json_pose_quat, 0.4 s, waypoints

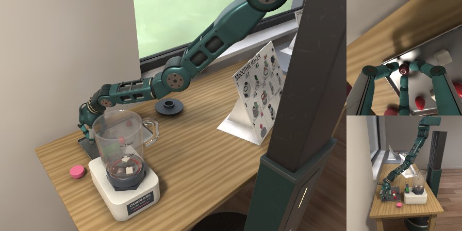R 530 360 24, 14 10 -99, -86 -49 -17, 27, tips 0 -21 153, 19 11 152, -19 11 153. Base. Camera -329 646 742, 62 -51 -59, -65 -76 -2
{"arm": {"position": [0.530, 0.360, 0.024], "rotation": [0.079, -0.862, 0.500, -0.033], "gripper": 0.027, "thumb": [0.000, -0.021, 0.153], "index": [0.019, 0.011, 0.152], "middle": [-0.019, 0.011, 0.153]}, "base": [0.000, 0.000, 0.000]}

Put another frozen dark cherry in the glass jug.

{"arm": {"position": [0.531, 0.361, 0.019], "rotation": [0.080, -0.862, 0.499, -0.033], "gripper": 0.005, "thumb": [0.000, -0.015, 0.153], "index": [0.015, 0.009, 0.152], "middle": [-0.014, 0.008, 0.153]}}
